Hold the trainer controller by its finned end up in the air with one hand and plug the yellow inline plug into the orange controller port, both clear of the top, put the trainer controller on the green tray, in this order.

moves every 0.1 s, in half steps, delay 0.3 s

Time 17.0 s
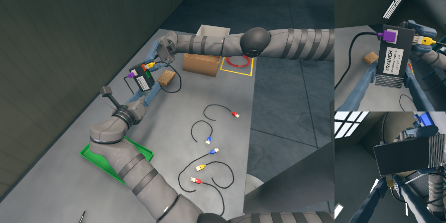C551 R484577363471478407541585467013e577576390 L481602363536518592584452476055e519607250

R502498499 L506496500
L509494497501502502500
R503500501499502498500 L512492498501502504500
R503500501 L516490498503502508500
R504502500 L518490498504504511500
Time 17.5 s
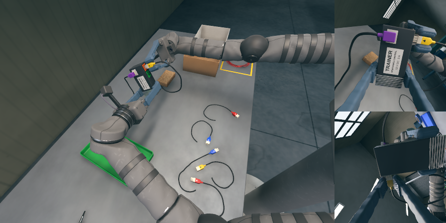C551 R484577363471477407540585466013e579583392 L481602363536518592584452476055e519608250

L519490499506504515500
R501502502 L519490499508506521500
R501504502 L519492499508508527500
R498504501502502499500 L521492499509508531500
R498506501 L521492499509508531500
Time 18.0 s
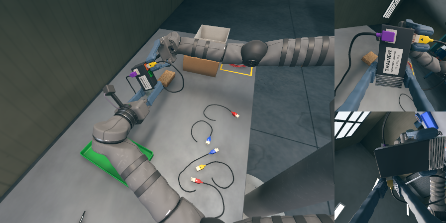C551 R485577362471476407541585466013e582589393 L483601362536518591586455475056e520608248

R499506503 L521490499509508529500
L521488499508506523490
L521488499506506515490
R496506501 L517488500504504511490
hold
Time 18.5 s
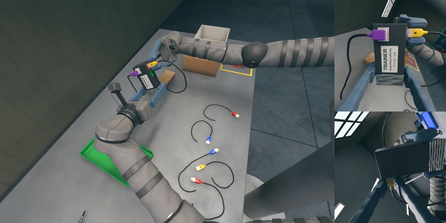C551 R486576362471477407541585466013e583591393 L485601362536521591591468472059e520609246

hold
hold
hold
hold
hold
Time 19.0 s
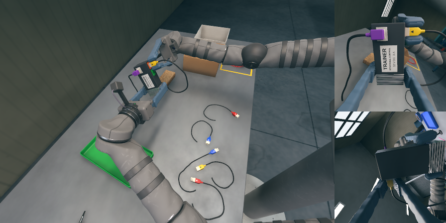C551 R486576362471476407540585466013e584592394 L486600362535521591591469472060e520609245

R494508500 L509492501
R494506502 L507494502503504508500
R496504501500502500500 L504496500502502506500
R498502501 L503498501500500500500
R500500500500500500500 L502498499497498492500
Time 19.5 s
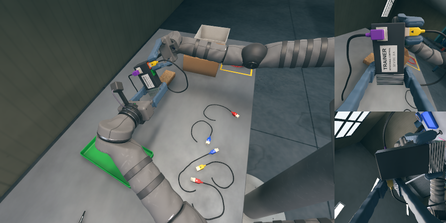C551 R486576362471476407540585466013e584592394 L486600362535521591591469472060e520609245

L500500500494496483500
R502498499 L498502501492496479500
L497502499492496477500
R502496499 L497504499492496484500
L497502499495496491490
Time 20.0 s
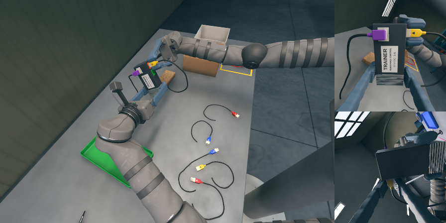C551 R486576362471476407541585465013e584592394 L486600362536521591589464473059e520609245

L497502499499498496490
L498500501499500498490
hold
hold
hold
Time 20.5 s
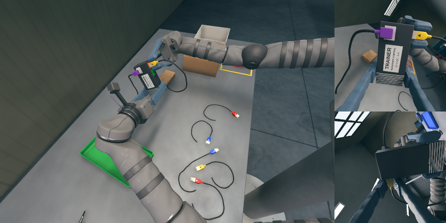C551 R486576362471476407540585466013e584593394 L486601362536521591587456477056e520608245

hold
hold
R500498500498500501527 L500500500500500500500
R500500500
hold
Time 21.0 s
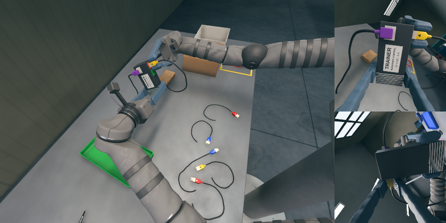C551 R486576362470476407540585465013e584593394 L486601362536522591587456476056e520608245

R501500502500500500500
R503500508
R508502516
R516506531
R525506544502502499500
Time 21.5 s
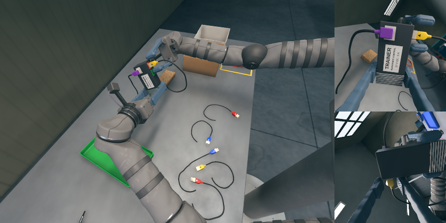C551 R486575363470476408540585465039e584593394 L486601362536522591586456476056e520608245

R536502551506504498500 L500498496498498501500
R544494550509508495500 L501500491496496500500
R550480537516514492500 L499502481489492498500e502502478
R555468522521520488500 L498504471483488495500
R559456510527524486500 L497506458476482494500
